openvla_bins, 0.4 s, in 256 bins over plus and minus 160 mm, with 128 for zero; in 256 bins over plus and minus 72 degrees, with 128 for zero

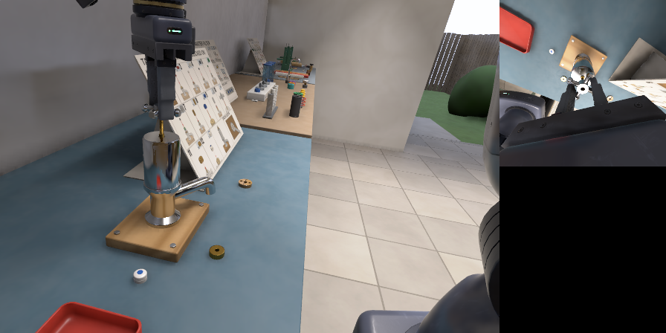R -130 -87 441, -10 90 42, -55 -40 74, 31. Camera 1194, 11 -90 -42

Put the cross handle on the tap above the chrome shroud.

127 145 136 128 128 128 0
